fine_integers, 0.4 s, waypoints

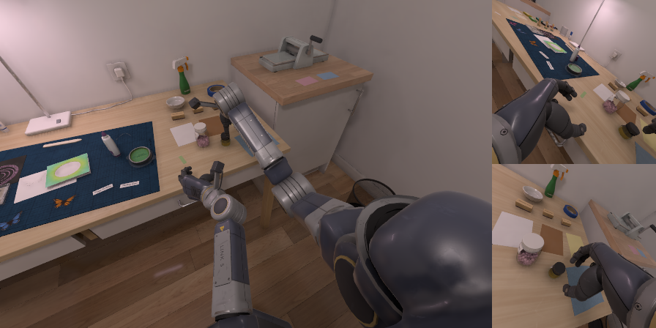R 691 -261 113, 14 -1 -99, 88 -45 13, 48, tips 15 15 124, 24 78 125, 6 78 125, -10 40 66, -22 39 60. L 568 -106 65, 80 -42 -42, -47 -88 0, 61, tips 15 -9 124, 23 -85 125, 6 -85 125, -10 -40 65, -22 -39 60. Camera 105 -38 566, 61 -32 -72, -46 -89 0
69065,-26088,11347,26035,16023,1762,4767,1488,1523,12410,2351,7772,12522,609,7808,12548,-1020,4009,6588,-2157,3893,5962,56773,-10560,6495,23802,-5889,15158,6072,1479,-882,12382,2349,-8452,12489,622,-8458,12515,-975,-3972,6545,-2164,-3878,5950

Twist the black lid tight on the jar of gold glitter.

63357,-25570,15890,24251,16473,3421,4756,1496,1530,12411,2346,7765,12524,604,7802,12552,-1025,4000,6577,-2076,3909,5906,56790,-10553,6486,23806,-5884,15157,6094,1494,-891,12385,2345,-8458,12486,692,-8494,12493,-977,-3975,6561,-2144,-3879,5953
